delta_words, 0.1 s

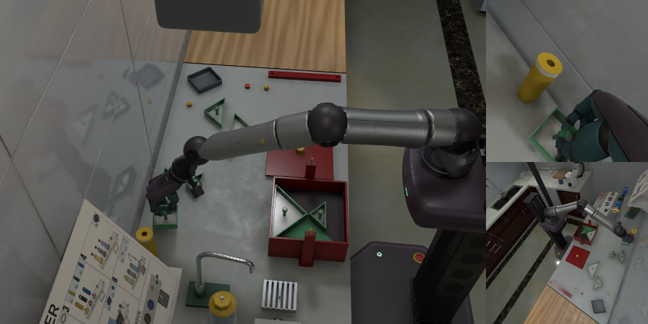R -226 1279 901, 0 100 0, -96 0 -28, 3, tips 15 33 124, 16 59 125, 6 44 65, -10 41 57, -22 41 52. Base. Camera 1363, 0 76 65, 100 0 0

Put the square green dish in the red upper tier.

R right 45 up 50 near 13 ccw 4 close 3t501507498i502493498m500501498r500500500l500500500 B500500500
